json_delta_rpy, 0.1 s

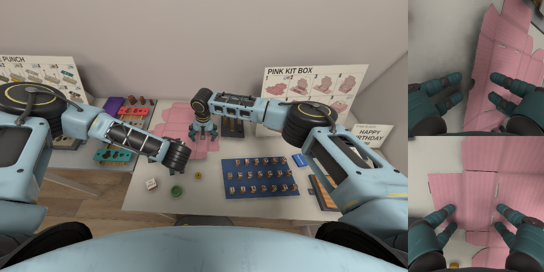R 493 4 14, 0 0 -100, -1 100 0, 69, tips 19 -43 129, 19 43 129, -19 43 129, -19 -43 129. L 386 124 20, 43 22 -87, 88 14 46, 40, tips 19 28 113, 19 -28 113, -19 -28 112, -19 28 113. Base. Head 0 56. Camera 120 0 567, 56 0 -83, 0 -100 0

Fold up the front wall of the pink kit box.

{"right": {"grip": 0.49}, "left": {"position": {"x": 6.7, "y": -0.2, "z": 2.7}, "grip": 0.36}}
